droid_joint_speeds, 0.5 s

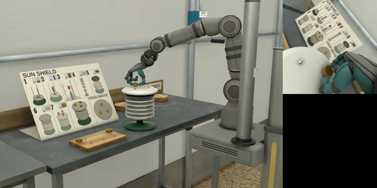R joints -13 3 13 109 -7 32 10, 467 200 1025, -1 -1 -100, 93 35 -1, 20, tips 14 16 91, 14 61 92, 5 37 61. Torso joints 516. Base. Camera -687 1350 1355, 68 -70 -22, -72 -70 0

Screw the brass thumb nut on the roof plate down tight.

[0.40, 0.50, 0.13, -0.61, 1.05, 0.96, -2.53, 0.84, 0.001, 0.010, -0.001, 0.002, -0.010, 0.000, 0.000, 0.000, 0.000, 0.000, 0.000, 0.000, 0.000]
